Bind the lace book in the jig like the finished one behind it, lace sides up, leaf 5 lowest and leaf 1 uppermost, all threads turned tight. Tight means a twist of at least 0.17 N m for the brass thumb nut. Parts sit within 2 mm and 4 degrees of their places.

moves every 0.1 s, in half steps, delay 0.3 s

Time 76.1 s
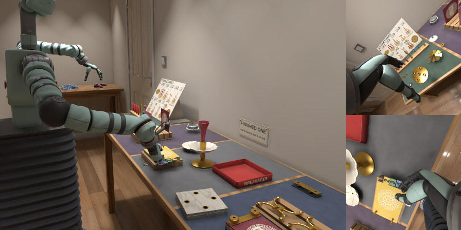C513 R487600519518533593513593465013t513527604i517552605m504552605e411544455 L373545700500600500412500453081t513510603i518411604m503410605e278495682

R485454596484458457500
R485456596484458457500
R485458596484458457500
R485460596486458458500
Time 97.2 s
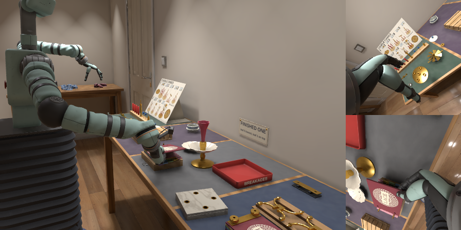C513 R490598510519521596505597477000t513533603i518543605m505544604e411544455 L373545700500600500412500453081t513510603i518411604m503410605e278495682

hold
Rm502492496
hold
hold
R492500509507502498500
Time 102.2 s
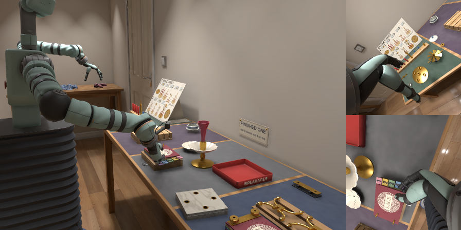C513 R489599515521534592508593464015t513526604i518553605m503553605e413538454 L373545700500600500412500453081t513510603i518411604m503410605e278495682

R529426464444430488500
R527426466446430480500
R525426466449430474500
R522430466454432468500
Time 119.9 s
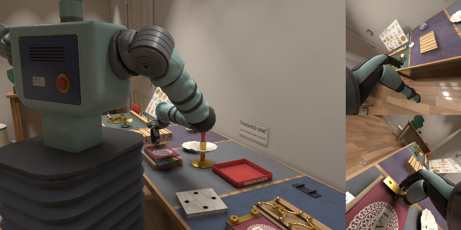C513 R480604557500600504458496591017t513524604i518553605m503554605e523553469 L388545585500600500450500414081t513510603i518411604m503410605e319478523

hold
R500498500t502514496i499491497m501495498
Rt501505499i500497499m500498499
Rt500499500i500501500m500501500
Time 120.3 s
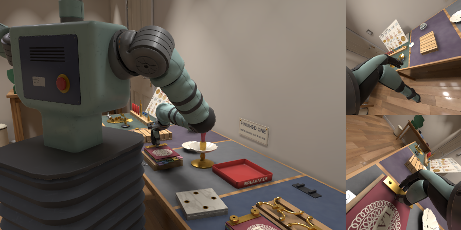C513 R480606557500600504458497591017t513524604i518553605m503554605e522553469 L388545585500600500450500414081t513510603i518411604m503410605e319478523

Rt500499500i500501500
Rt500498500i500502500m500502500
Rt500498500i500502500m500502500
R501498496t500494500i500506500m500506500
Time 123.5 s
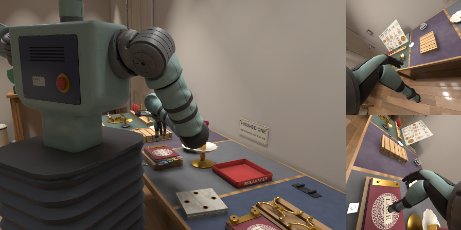C513 R486593546499600502531498595077t513495605i518584605m503584605e514564458 L388545585500600500450500414081t513510603i518411604m503410605e320478523

R516526458497558500500
R510522467498534499500
R506514481498516499500
hold
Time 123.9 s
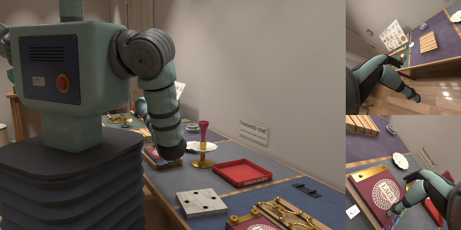C513 R491597536499600501583500556081t513489603i518589604m503589606e496572453 L388545585500600500450500414081t513510603i518411604m503410605e320478523

hold
hold
hold
Rt500497499i500504499m500502499
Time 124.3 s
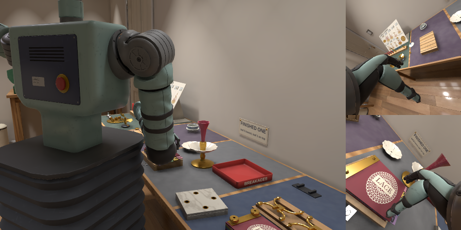C513 R492601531499600500591501542081t513489603i518589604m503589606e491573451 L388545585500600500450500414081t513510603i518411604m503410605e320478523

Rt500491496i500511495m500508496
Rt500484491i500516490m500512493
Rt499483488i500516489m500517488
Rt498488490i500512490m501512491
Rt498493493i500506494m501510492
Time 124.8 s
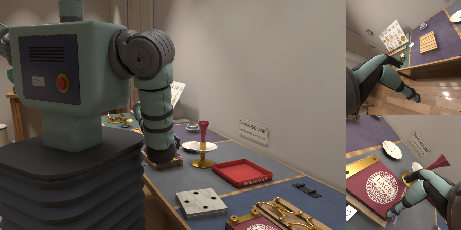C513 R492601532499600500591501542081t513487602i518593603m503591605e491573451 L388545585500600500450500413081t513510603i518411604m503410605e320478523

Ri500504494
Rm500503497
R503498497t502499499
R503506497i500501499
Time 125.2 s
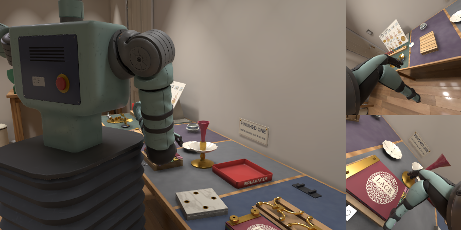C513 R492601532499600500591501542081t511470591i518608593m504607594e491573451 L388545585500600500450500414081t513510603i518411604m503410605e320478523

R501516498
R500528497
R501536496
R501530496500500500500e516500500
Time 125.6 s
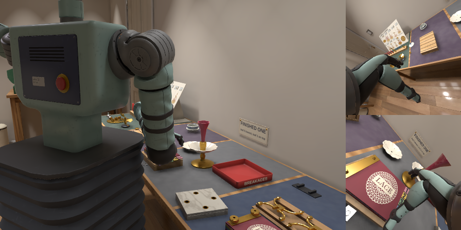C513 R492602532499600500591501542081t512469589i518610589m504610591e491573450 L388545585500600500450500414081t513510603i518411604m503410605e320478523

R501520498
R501512498
R500506497
R500502497
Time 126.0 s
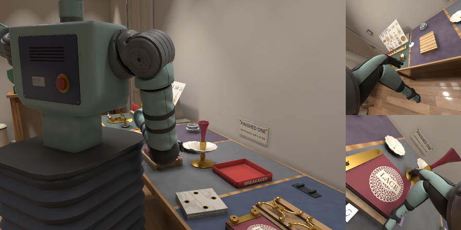C513 R492609531500600500591500542081t513469589i518610589m504610591e494573450 L388545585500600500450500413081t513510603i518411604m503410605e320478523

hold
hold
Rt500505505i500494505m500495505
Rt500510509i500489509m500489509
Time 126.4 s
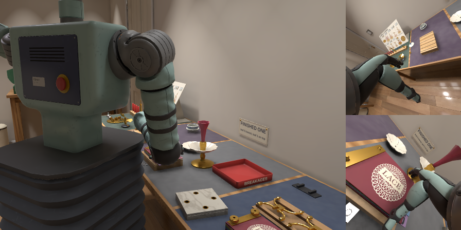C513 R492611531500600500591500542081t513469589i518610589m504610591e494573450 L388545585500600500450500414081t513510603i518411604m503410605e320478523

Rt500511509i500489509m500488509
Rt500504504i500495504m500494504
Rt500496496m500500499
Rt500498497i500497501m500500499
hold
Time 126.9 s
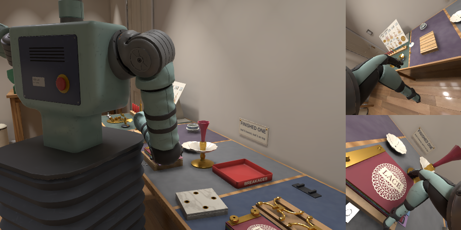C513 R492611531500600500591500542081t513475595i518602596m504602598e494573450 L388545585500600500450500413081t513510603i518411604m503410605e320478523

Rt500502501i500496502m500497502
hold
hold
Rt500502501i500497502
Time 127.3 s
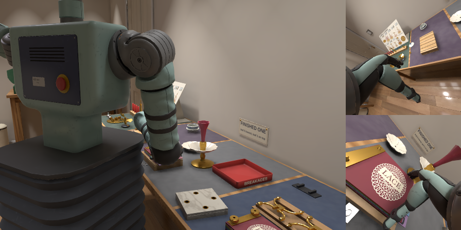C513 R492611531500600500591500542081t513473593i518601597m504602598e494573450 L388545585500600500450500414081t513510603i518411604m503410605e320478523

hold
R498498499t499501500
R497498497
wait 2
Rt500501501m500499500
Ri500499500
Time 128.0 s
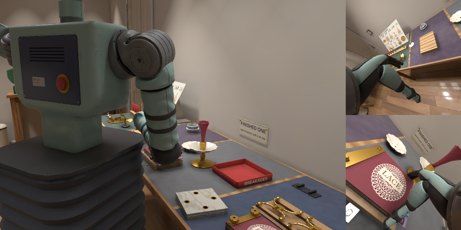C513 R492611531500600500591500542081t513474593i518600598m504600599e494573450 L388545585500600500450500414081t513510603i518411604m503410605e320478523

Rt500499500i500501500m500501500
Rt500498498i500501499m500502499
Rt500497497i500502498m500502498
Rt500497497i500502498m500503498
Ri500507494m500507494
Rt500498498i500508493m500508493
hold
Ri500503497
Rt500499499i500501500
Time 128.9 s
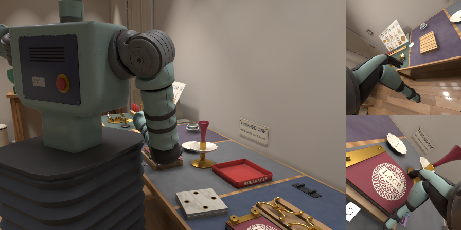C513 R492611531500600500591500542081t513471591i518604595m504604596e494573450 L388545585500600500450500413081t513510603i518411604m503410605e320478523

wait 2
R501494498i500499500
R501490498
R500482497
R501474496
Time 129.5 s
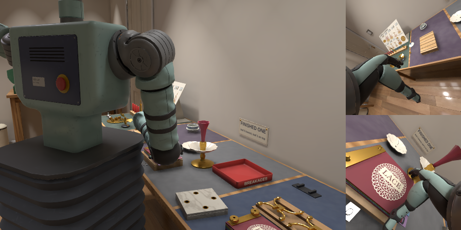C513 R492611531500600500591500542081t513469589i518611590m504610590e494573450 L388545585500600500450500414081t513510603i518411604m503410605e320478523

R503466497
R503460500
R504464498
R503474497
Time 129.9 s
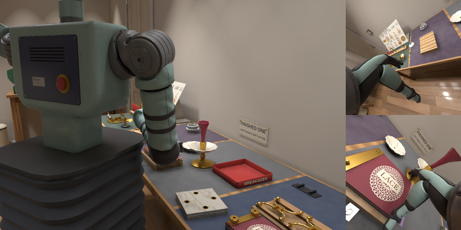C513 R492608531499600500591501542081t513469589i518610590m504610590e493573450 L388545585500600500450500414081t513510603i518411604m503410605e320478523

R500486497
hold
hold
hold
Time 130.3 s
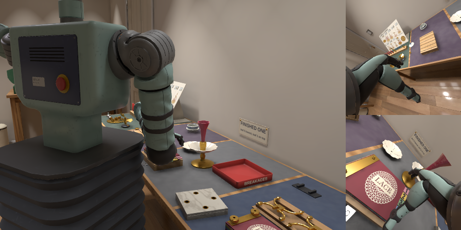C513 R493601531499600500591501542081t513469589i518610589m504610590e491573451 L388545585500600500450500413081t513510603i518411604m503410605e320478523

Rt500502502i500498503m500499501
Rt501507507i500491508m500494505
Rt501514511i500482513m500487511
Rt501517512i500483512m500484512
Rt502514508m500489508
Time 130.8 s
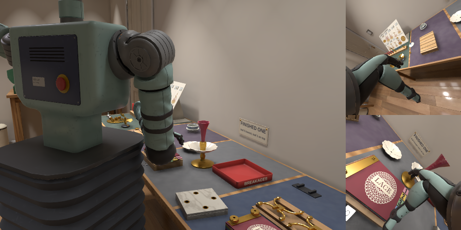C513 R492601531500600500591500542081t513470590i518609591m504610591e490573451 L388545585500600500450500414081t513510603i518411604m503410605e320478523

Ri500493503m500490505
Rt499505502m500494503
Rt498502501
R504496495501498498500t498508502i500497501m500495501
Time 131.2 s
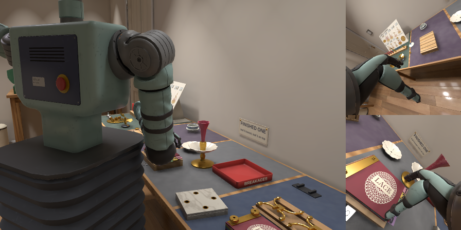C513 R492601532500600500591500542081t514486602i518591603m504595603e490573451 L388545585500600500450500414081t513510603i518411604m503410605e320478523

R509494484504488498500t499513501i500493500m500490500e530502481
R516492469506474500500i500490500m500488500e558504458
R530486447508454499500t500512500i500491499m500488500e598498427
R541482429513438498500t500511500i500491499m500488500e638478400
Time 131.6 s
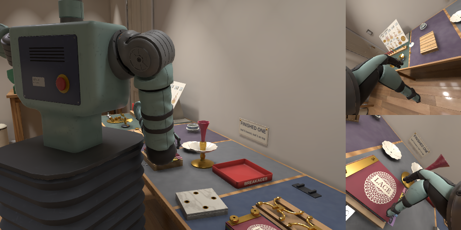C513 R493600531500600501590500544081t513493604i517585606m504588605e491573450 L388545585500600500450500414081t513510603i518411604m503410605e320478523

R543482421513430498500t500506500i500490500m500488500e657448390
R543482418511428496500t500506500i500495500m500495500e654414393
R544482419510428495500i500496500m500495500e642384398
R544482422509428492500t500509500i500496500m500498500e622362405
